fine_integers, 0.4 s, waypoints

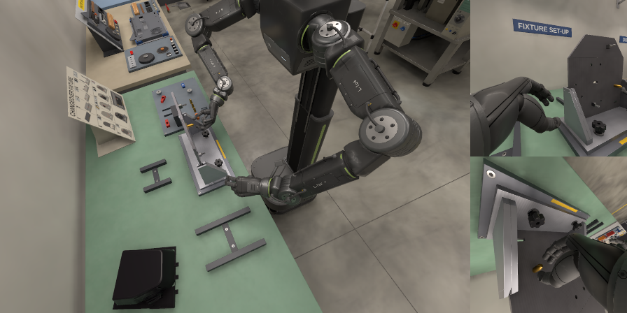R 491 -24 1019, 100 0 -4, -2 77 -64, 22, tips 13 22 104, 20 57 105, 6 57 105, -9 34 56, -18 33 50. L 447 314 1032, 30 -73 -61, -89 2 -46, 30, tips 12 -18 104, 20 -61 106, 5 -61 106, -8 -34 55, -18 -33 50. Base. Camera 518 687 1701, -13 -56 -82, -92 37 -11
49083,-2437,101924,-5586,15399,-5405,2202,1273,2213,10421,1991,5691,10534,572,5658,10508,-863,3405,5553,-1817,3277,5003,44716,31443,103154,16285,-20544,12390,3029,1230,-1770,10419,1968,-6064,10562,531,-6055,10557,-802,-3374,5549,-1765,-3251,5009,0,0,0

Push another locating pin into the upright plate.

45873,-5074,101596,-4182,17077,-5143,2187,1269,2223,10421,1956,5730,10525,569,5701,10515,-865,3408,5568,-1758,3289,4966,44709,31446,103157,16290,-20548,12381,3035,1235,-1740,10360,1966,-6061,10564,533,-6051,10560,-804,-3384,5491,-1748,-3251,5018,4,2,1
